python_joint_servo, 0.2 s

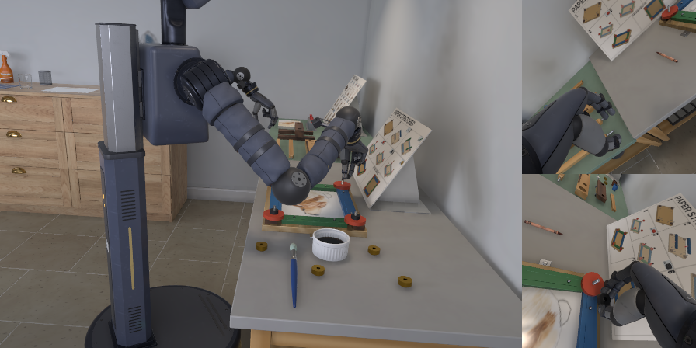R joints 30 36 -20 105 52 -81 -6, 551 -219 94, 0 0 -100, 81 59 0, 16, tips 15 29 125, 24 60 126, 6 59 125, -10 43 56, -22 42 51. L joints 37 66 -31 111 76 -68 -2, 510 301 152, 0 0 -100, -82 58 0, 34, tips 15 -22 124, 24 -71 125, 7 -71 125, -10 -40 66, -22 -39 60. Torso joints 619. Base. Camera -295 -1254 501, 44 85 -31, 89 -45 4
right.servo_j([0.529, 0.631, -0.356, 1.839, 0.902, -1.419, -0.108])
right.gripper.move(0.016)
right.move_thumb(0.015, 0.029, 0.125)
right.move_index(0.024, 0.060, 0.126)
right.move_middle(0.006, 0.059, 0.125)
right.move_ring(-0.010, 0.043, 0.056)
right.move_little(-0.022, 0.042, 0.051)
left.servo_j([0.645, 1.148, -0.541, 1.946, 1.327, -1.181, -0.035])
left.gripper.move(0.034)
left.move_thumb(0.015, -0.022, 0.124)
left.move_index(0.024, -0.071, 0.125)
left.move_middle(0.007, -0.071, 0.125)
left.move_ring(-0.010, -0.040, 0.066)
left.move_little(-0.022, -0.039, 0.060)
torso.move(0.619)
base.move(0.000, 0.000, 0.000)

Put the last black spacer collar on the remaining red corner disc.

right.servo_j([0.607, 0.562, -0.427, 1.740, 0.942, -1.407, -0.226])
right.gripper.move(0.001)
right.move_thumb(0.016, 0.042, 0.122)
right.move_index(0.023, 0.054, 0.124)
right.move_middle(0.006, 0.054, 0.123)
right.move_little(-0.021, 0.041, 0.052)
left.servo_j([0.645, 1.149, -0.540, 1.948, 1.327, -1.181, -0.033])
left.move_ring(-0.010, -0.040, 0.065)
